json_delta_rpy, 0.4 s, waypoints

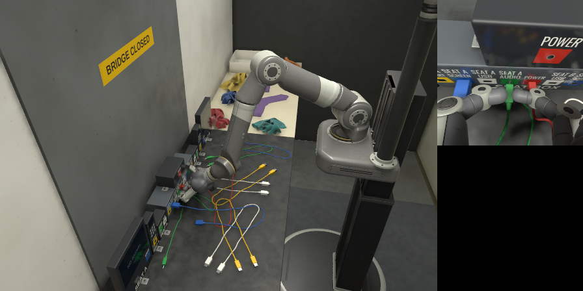R 693 232 52, 73 -1 -68, 1 -100 2, 5, tips 0 -16 158, 30 126 155, 0 13 160, -30 126 156. Camera 225 1206 1047, 24 -78 -58, -96 -27 -3

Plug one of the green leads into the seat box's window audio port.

{"arm": {"position": {"x": -2.8, "y": -0.9, "z": -1.6}, "rotation": {"roll": -0.1, "pitch": 0.0, "yaw": 0.0}, "grip": 0.06, "thumb": {"thumb_x": 0.0, "thumb_y": -3.1, "thumb_z": 0.1}, "index": {"index_x": 0.0, "index_y": -0.4, "index_z": 0.4}, "middle": {"middle_x": 0.0, "middle_y": 3.0, "middle_z": 0.1}, "ring": {"ring_x": 0.0, "ring_y": 0.6, "ring_z": 0.0}}}
